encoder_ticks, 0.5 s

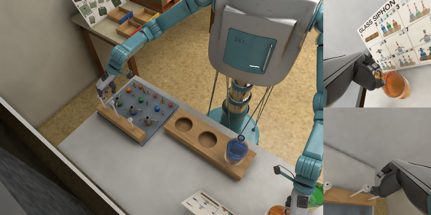R joints 30 50 -12 87 28 -73 38, 534 -507 1022, 5 -3 -100, 85 -52 5, 12, tips 15 28 125, 15 66 126, 6 44 74. L joints 42 25 -24 58 15 -57 32, 620 372 907, 1 0 -100, -93 -36 -1, 21, tips 16 -27 124, 24 -63 126, 6 -64 125. Torso joints 419. Base. Camera 970 132 1896, -46 -35 -82, -50 86 -9
2388,2614,1907,3041,2368,1214,2481,12,15,28,125,15,66,126,6,44,74,2529,2331,1780,2713,2217,1394,2409,21,16,-27,124,24,-63,126,6,-64,125,419,0,0,2048

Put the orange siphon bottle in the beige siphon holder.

2387,2615,1908,3041,2368,1215,2481,12,15,27,125,15,67,126,6,43,74,2534,2344,1787,2778,2223,1329,2412,6,18,-53,115,22,-48,120,6,-53,120,420,0,0,2048
